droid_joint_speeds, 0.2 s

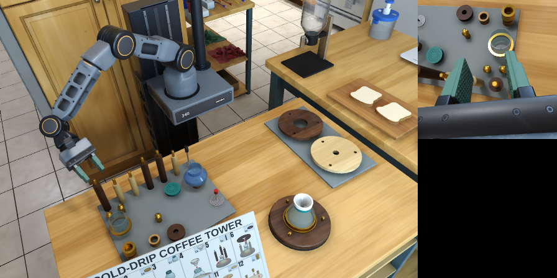R joints 69 49 74 60 70 63, 409 -475 1070, 77 26 -58, 32 -95 0, 45. Torso joints 592. Base. Camera 1201 -455 1837, -65 32 -69, 50 86 -7

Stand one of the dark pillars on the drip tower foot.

[0.05, 0.06, -0.11, -0.04, 0.07, 0.03, 0.53, 0.000, 0.000, 0.000, 0.00]
